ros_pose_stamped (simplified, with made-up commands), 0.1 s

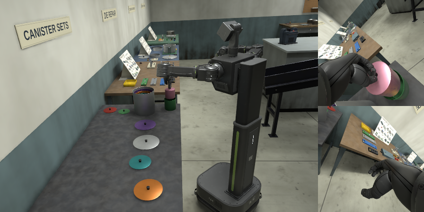R 527 -378 272, 0 0 -100, 97 25 0, 44, tips 13 11 104, 20 67 105, 5 68 105, -9 34 55, -18 32 50. L 580 118 200, 0 0 -100, -71 71 0, 7, tips 13 -30 104, 20 -51 105, 5 -47 105, -9 -36 47, -18 -35 43. Base. Camera -879 1390 908, 72 -56 -41, -63 -77 -5
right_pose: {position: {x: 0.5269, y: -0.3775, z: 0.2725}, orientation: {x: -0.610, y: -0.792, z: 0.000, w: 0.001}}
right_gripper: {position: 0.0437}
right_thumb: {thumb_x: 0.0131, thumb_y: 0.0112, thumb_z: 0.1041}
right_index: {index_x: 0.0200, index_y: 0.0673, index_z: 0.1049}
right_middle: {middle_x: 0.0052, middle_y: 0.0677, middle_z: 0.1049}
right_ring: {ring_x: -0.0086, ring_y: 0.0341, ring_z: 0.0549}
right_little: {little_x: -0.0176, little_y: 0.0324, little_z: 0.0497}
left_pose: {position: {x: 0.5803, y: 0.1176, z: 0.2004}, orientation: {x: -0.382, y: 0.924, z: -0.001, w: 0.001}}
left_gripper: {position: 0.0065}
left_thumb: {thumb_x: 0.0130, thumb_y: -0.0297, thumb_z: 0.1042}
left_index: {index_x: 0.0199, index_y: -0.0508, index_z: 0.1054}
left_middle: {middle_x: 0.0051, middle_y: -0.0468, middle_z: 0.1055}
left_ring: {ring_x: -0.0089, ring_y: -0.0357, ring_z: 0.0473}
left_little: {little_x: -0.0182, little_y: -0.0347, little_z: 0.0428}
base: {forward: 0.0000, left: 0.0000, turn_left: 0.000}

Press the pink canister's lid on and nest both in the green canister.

right_pose: {position: {x: 0.5265, y: -0.3777, z: 0.2726}, orientation: {x: -0.610, y: -0.792, z: 0.000, w: 0.000}}
right_gripper: {position: 0.0438}
right_thumb: {thumb_x: 0.0129, thumb_y: 0.0107, thumb_z: 0.1041}
right_index: {index_x: 0.0196, index_y: 0.0678, index_z: 0.1051}
right_middle: {middle_x: 0.0052, middle_y: 0.0683, middle_z: 0.1049}
right_ring: {ring_x: -0.0086, ring_y: 0.0343, ring_z: 0.0550}
right_little: {little_x: -0.0173, little_y: 0.0324, little_z: 0.0496}
left_pose: {position: {x: 0.5830, y: 0.1184, z: 0.1868}, orientation: {x: -0.382, y: 0.924, z: -0.001, w: 0.001}}
left_gripper: {position: 0.0000}
left_thumb: {thumb_x: 0.0141, thumb_y: -0.0459, thumb_z: 0.0982}
left_index: {index_x: 0.0187, index_y: -0.0422, index_z: 0.1029}
left_middle: {middle_x: 0.0047, middle_y: -0.0385, middle_z: 0.1013}
left_ring: {ring_x: -0.0086, ring_y: -0.0355, ring_z: 0.0472}
left_little: {little_x: -0.0179, little_y: -0.0347, little_z: 0.0428}
